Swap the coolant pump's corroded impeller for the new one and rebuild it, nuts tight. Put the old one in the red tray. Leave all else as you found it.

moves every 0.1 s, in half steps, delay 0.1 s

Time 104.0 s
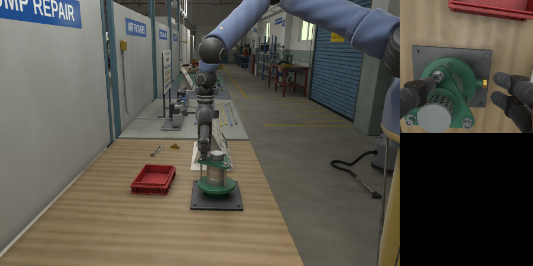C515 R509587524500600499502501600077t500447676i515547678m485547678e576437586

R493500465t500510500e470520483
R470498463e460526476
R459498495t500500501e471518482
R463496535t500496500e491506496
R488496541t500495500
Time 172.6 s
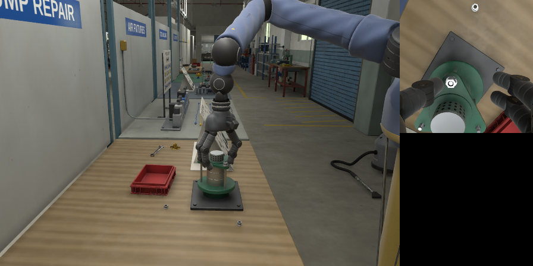C515 R522588498500600500413500451069t500456677i515547678m485547678e566454585

R474498464t500496500
R477498494t500496500e487514491
R491496513t500497500
R499496519
R496496526
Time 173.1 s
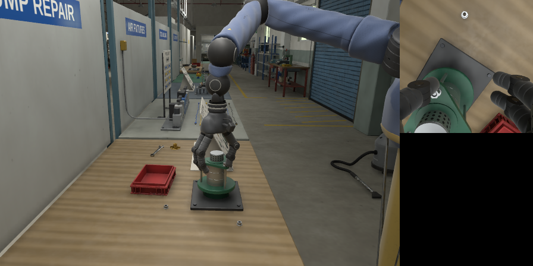C515 R518588492501600499412500452075t500450677i515547678m485547678e562457582

R489498529t500503500
R484500526
R484502516t500509500
R496500516t500511500
R510500520t500512500
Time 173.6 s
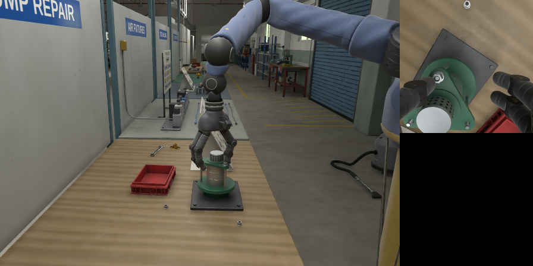C515 R515588498501600500412501452080t500445677i515547678m485547678e563455583

R536498509t500510499
R550496489
R527496463
R491496447t500497500e461528469
R475500462t500495501
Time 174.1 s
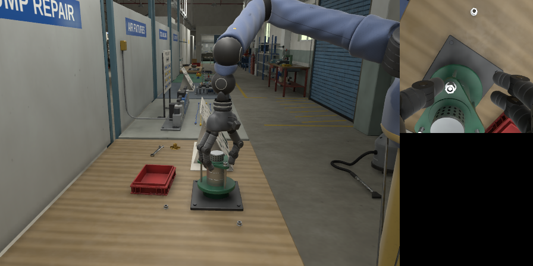C515 R521587495500600500413500451068t500457676i515547678m485547678e565454584

R477500494t500495501
R491496513
R499496519
R497498525
R489500529
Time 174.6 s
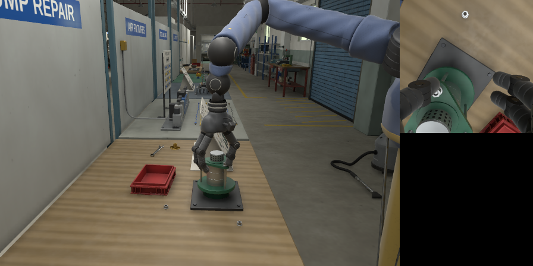C515 R518587493501600499412500452075t500450677i515547678m485547678e562456582

R483502527
R483502520t500507500
R494502518t500510500
R510500520t500512500
R537496507t500510499
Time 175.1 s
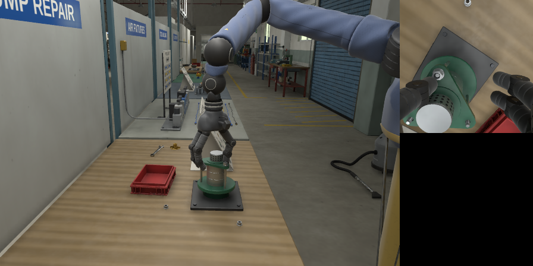C515 R515588499501600500412501452076t500449677i515547678m485547678e564455583

R551496487
R527496463t500500499
R491496447t500496501e461528469
R474500464t500495501
R477500494
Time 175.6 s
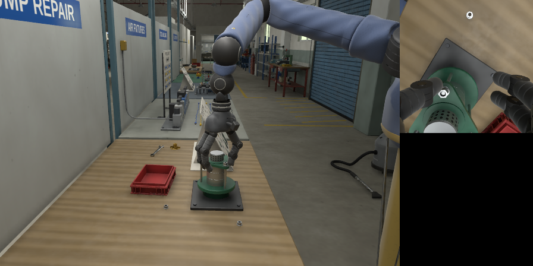C515 R520587492500600499413500451071t500454676i515547678m485547678e563456582

R491496513
R499494519
R496496526
R489498529t500503500
R484500526
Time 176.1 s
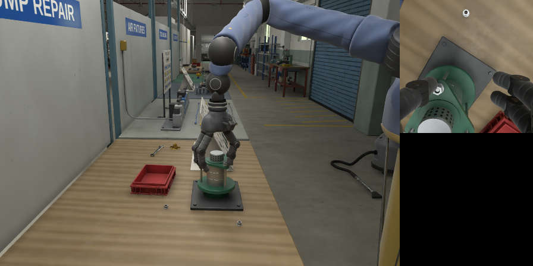C515 R518587494501600500412501453079t500446677i515547678m485547678e563456582

R484502516t500509500
R493502517t500511499
R510500520t500512499
R537496507t500510499
R553494491
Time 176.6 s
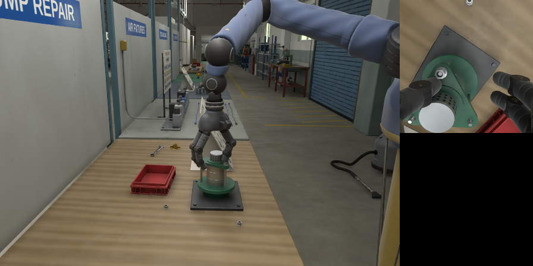C515 R518588499501600500413500451069t500455676i515547678m485547678e566453585

R541496490t500498501
Rt500495501
hold
hold
hold
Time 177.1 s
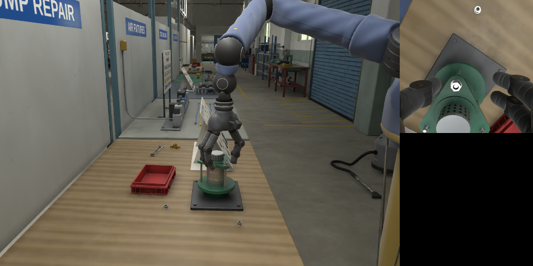C515 R523588498500600500413500451073t500452677i515547678m485547678e567453586

hold
R489496470e472522480
R476496448e456532466
R471498462
R479500495502500501500
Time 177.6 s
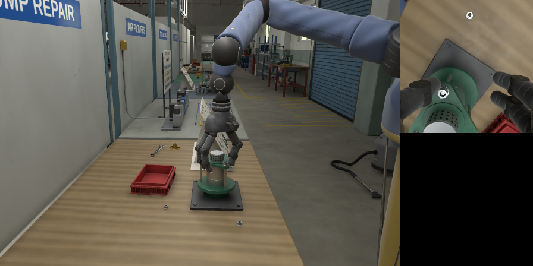C515 R519587492500600499413500451073t500452677i515547678m485547678e563456583

R492496511
R499496519
R494498525
R487498528
R484500523t500507500
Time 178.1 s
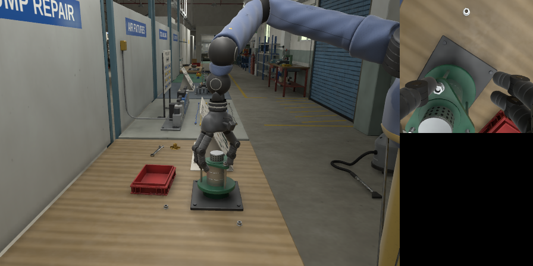C515 R517587495500600500412500452080t500445677i515547678m485547678e562456582

R485500514t500510500
R495498514t500512499
R512498518t500513499
R537496507t500510499
R551496487
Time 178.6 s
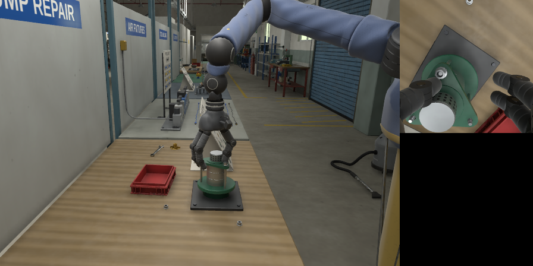C515 R517588500500600500413500451070t500455676i515547678m485547678e565454584

R527496463t500497501
R491498447t500494501e459530471
R472500463
R476500492
R491496513
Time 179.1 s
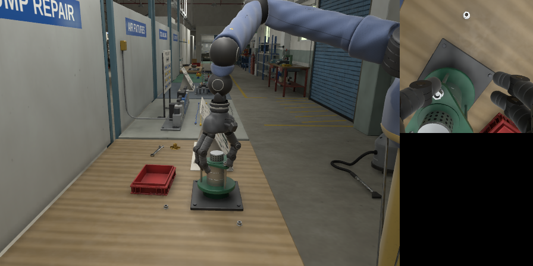C515 R518588492500600500413500451074t500451677i515547678m485547678e561457581

R500494520
R496496526
R487498528t500503500
R484500523t500506500
R484502516t500510499
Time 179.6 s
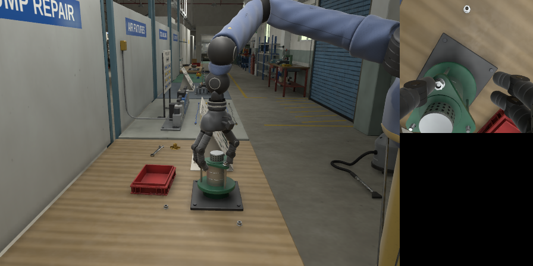C515 R517587496500600500412501452081t500444677i515547678m485547678e563455583

R496500516t500512499
R510498520t500513499
R537496507t500510500
R551496487t500504500
R527496463t500497501
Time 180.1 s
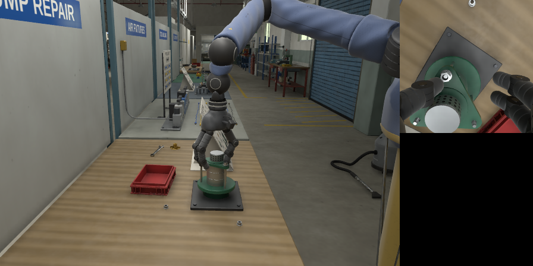C515 R519588499500600500413500451068t500457676i515547678m485547678e566453585

R491496447t500495501e461528469
R472498463t500495500
R476500492
R491498513
R500496520
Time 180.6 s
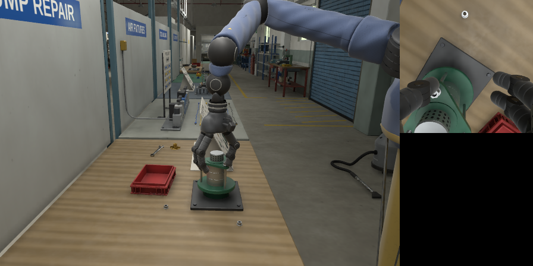C515 R517587492500600500412500452076t500449677i515547678m485547678e561457581

R496496526
R489498529t500503500
R484502523
R484502516t500509501
R494502515t500511500
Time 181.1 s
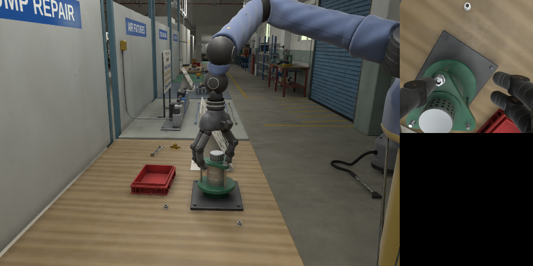C515 R516587497501600500412501452081t500444676i515547678m485547678e563455583

R510500520t500512500
R537498507t500509500
R551494487t500503500
R528494461t500497500
R491496447t500495500e461528472
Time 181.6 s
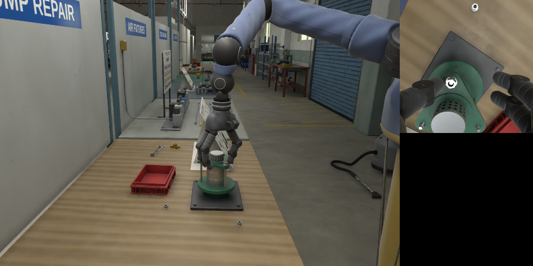C515 R522587498500600500413500451069t500456677i515547678m485547678e566453585

R474500464
R477500494
R491498513
R499496519
R496496526
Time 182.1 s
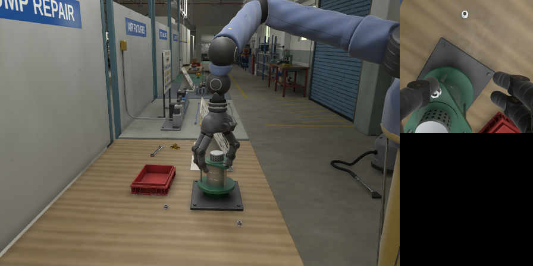C515 R518587492500600500412500452076t500449677i515547678m485547678e562456581

R489498529t500503500
R482500524t500506500
R482502514t500510500
R494500515t500511500
R512498518t500512499
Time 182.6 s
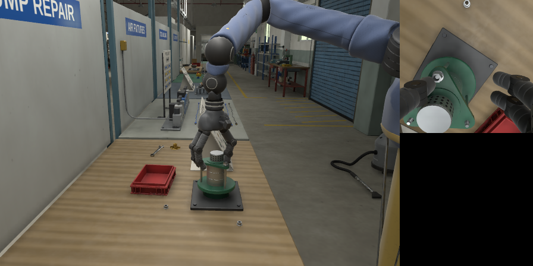C515 R515587498501600500412501452080t500445677i515547678m485547678e564455583

R537496507t500510499
R551496487t500504500
R527496463t500497500
R491496447t500495501e459530468
R474498464
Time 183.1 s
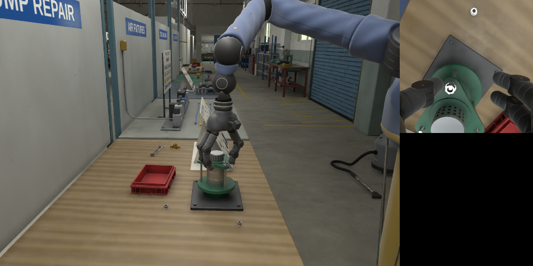C515 R520587493499600500413499451071t500454677i515547678m485547678e563455582

R477500494t500498500
R491498513
R499496519
R496496526
R489498529
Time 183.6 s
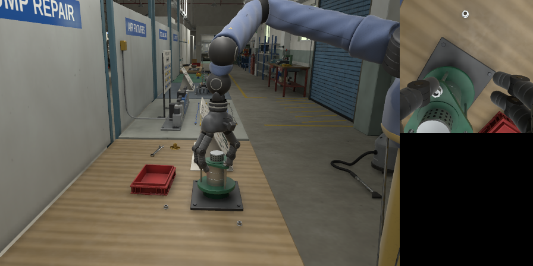C515 R518587493500600500412500452078t500447677i515547678m485547678e563456582

R482500524t500506500
R484502516t500509500
R493500517t500511500
R510498520t500512500
R537496507t500510500
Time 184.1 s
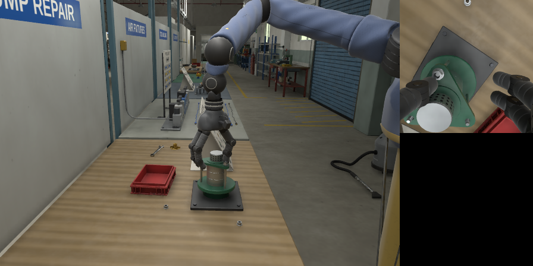C515 R515587499500600500413500451075t500450677i515547678m485547678e564455584

R555496493t500504500
R541496490t500497500
Rt500495500
hold
hold
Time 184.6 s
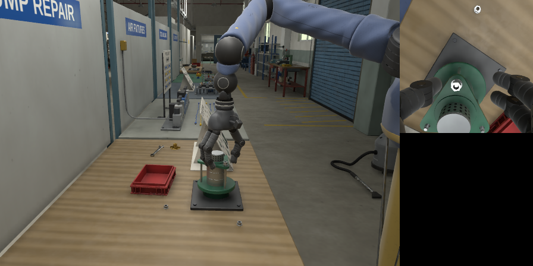C515 R523587498499600500413500451072t500453677i515547678m485547678e567453586

hold
hold
R489496470
R476496448e456530466
R472498460
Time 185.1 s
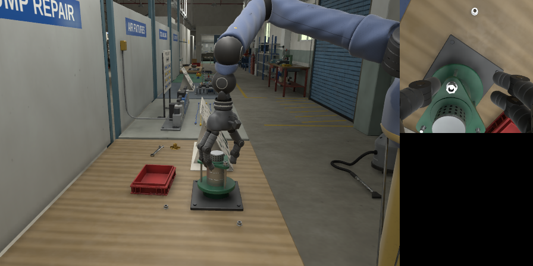C515 R521587495500600500413500451073t500452677i515547678m485547678e566453584

R479500492
R491498513
R500496520
R496498526t500503500
R489498529
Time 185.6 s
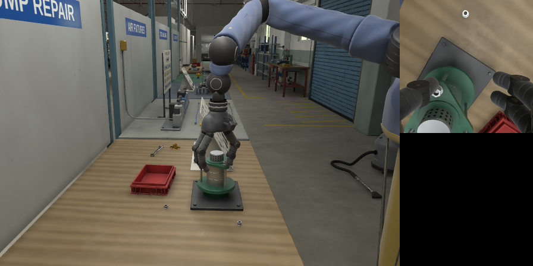C515 R518587493500600500412500452077t500448677i515547678m485547678e562456582

R484500523t500507500
R483500513t500510500
R495498514t500512500
R512498518t500513499
R537496507t500510499
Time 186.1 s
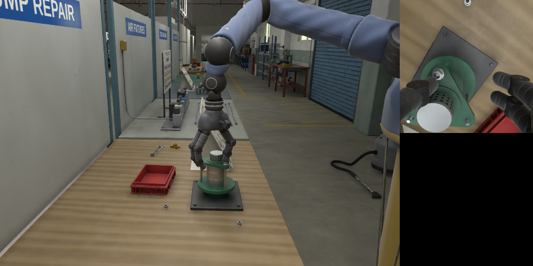C515 R516587500500600500413500451072t500453677i515547678m485547678e565454584

R550496489t500505499
R527496463t500497500
R491498447t500495501e459528468
R474500464t500495501e466526475
R476498492
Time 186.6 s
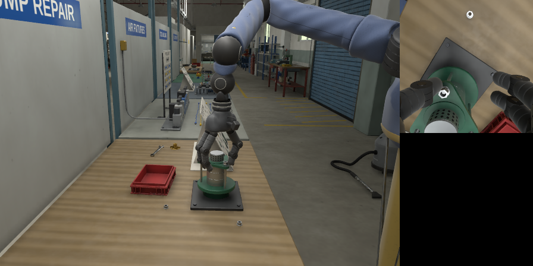C515 R519587492500600500413500451072t500453677i515547678m485547678e562456581

R491496513
R499496519
R496496526
R489498529
R482498524t500506499
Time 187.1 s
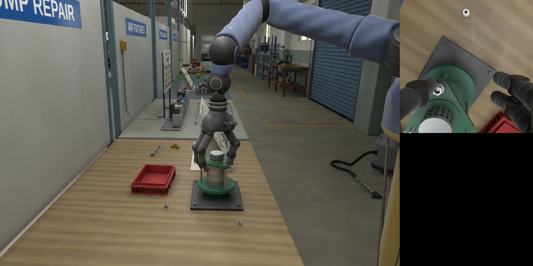C515 R518587494500600500412500453080t500445677i515547678m485547678e563456582

R484500516t500510499
R496498516t500512499
R510498520t500513499
R536496509t500510500
R551496487
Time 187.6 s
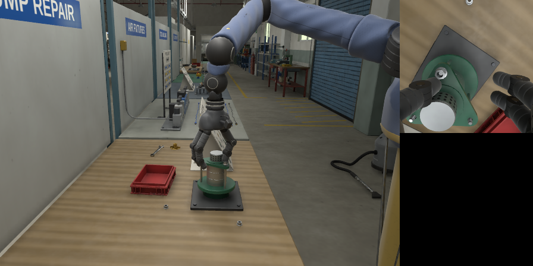C515 R516587500500600500413500451070t500455676i515547678m485547678e565454584

R528496461t500497501
R491496447t500495501e461528469
R473498466t500495500
R476500492
R489498512
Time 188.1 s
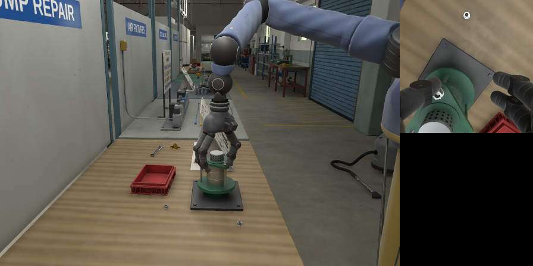C515 R518587492500600500413500451074t500451677i515547678m485547678e562456582

R499496519
R496496526
R489498529t500504500
R484500523
R485500514t500510500
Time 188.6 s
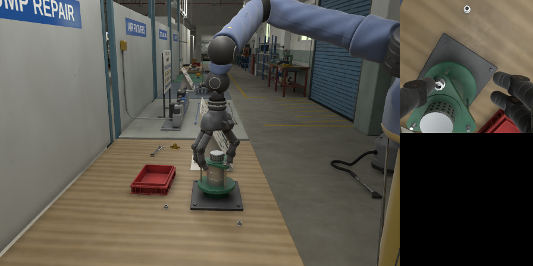C515 R516587497501600500412501452081t500444677i515547678m485547678e564455583

R494500515t500512500
R510498520t500513500
R537496507t500510500
R551494487
R527496463t500497500
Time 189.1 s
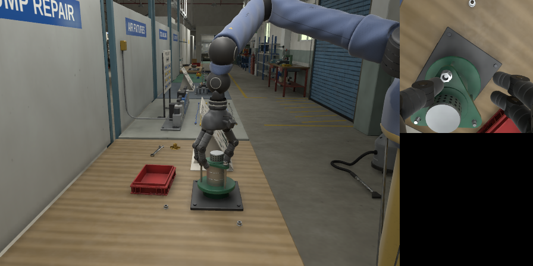C515 R519587499500600500413500451068t500457677i515547678m485547678e566453585

R491498447t500495500e459528468
R472500463t500495500e466526475
R476500492
R491496513
R500496520
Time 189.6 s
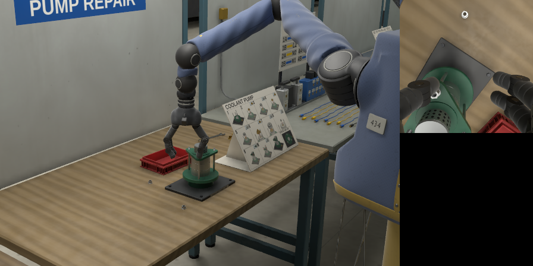C519 R488680720500600500401500511076t500449677i515547678m485547678e576549767

R512496524
R508498530
R500500530t500505500
R496500524t500510500
R506498518t500512500
